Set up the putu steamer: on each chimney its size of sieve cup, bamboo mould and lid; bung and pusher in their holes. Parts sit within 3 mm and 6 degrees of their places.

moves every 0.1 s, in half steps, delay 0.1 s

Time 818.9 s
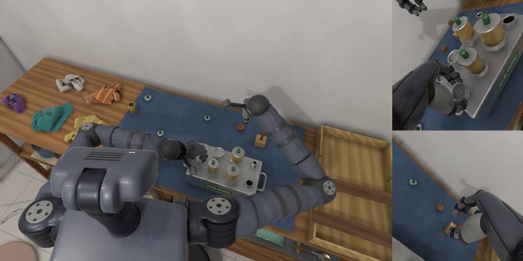C554 R548690404500600500517500599025t514527624i524567625m507566625r490541566l478539559e589670319 L497718368500600500423500436033t515478624i524430625m506430625r490458556l478459551e400676375

L500512500
L499508498
L499504498
hold
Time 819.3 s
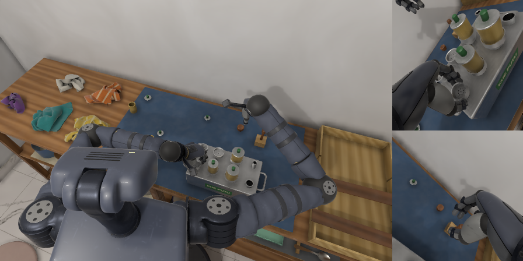C554 R548690404500600500517500599025t514527624i524567625m507566625r490541566l478539559e589670319 L497720368500600500423500436033t515478624i524430625m506430625r490458556l478459551e400678375

hold
Lt501491498i500504499m500505498
L498498501t500499500i500501500m500501500
Lt500501500i500499500m500499500
L500494500t500502500i500497500m500497500e501490502
L500484500t500503500i500496500m500496500e503482503
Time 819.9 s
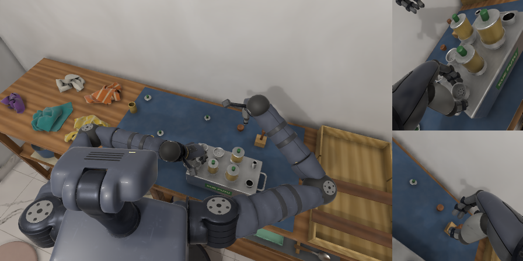C554 R548690404500600500517500599025t514527624i524567625m507566625r490541566l478539559e589670319 L497720368500600500423500436035t515480625i524430625m506429626r490458556l478459551e400678375

L497472499t500499500i499500500m500499500
L482462503500502500500t500503500i500496500m500495500r500501502l500501501
L462460506500504500500m500496500r500503503l500501504
L434472512500508500500m500497500r500501506l500501503
